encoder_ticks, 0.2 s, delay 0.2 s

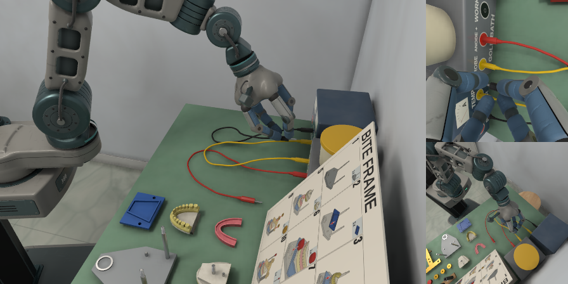R joints 0 -10 11 108 20 33 -126, 698 -15 106, 47 -20 -86, -41 81 -41, 23, tips 0 -29 158, 13 0 159, 0 13 159, -18 0 157. Torso joints 523. Base. Camera 533 -683 607, 1 78 -62, 100 -3 -2
2050,1929,2174,3273,2271,2426,620,23,0,-29,158,13,0,159,0,13,159,-18,0,157,523,0,0,2048

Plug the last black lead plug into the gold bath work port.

2122,1950,2134,3360,2258,2373,575,8,0,-29,158,5,0,155,0,7,156,-18,0,157,523,0,0,2048
